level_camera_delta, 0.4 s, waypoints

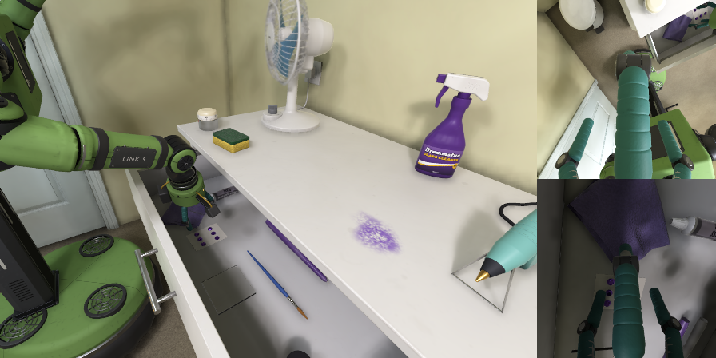R -191 461 561, -2 95 32, 14 -31 94, 73. L -350 -46 890, 0 100 0, 56 0 -83, 102. Camera 515, 1 52 85, 100 -3 0

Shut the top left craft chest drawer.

R498504492514514529511 L500500500
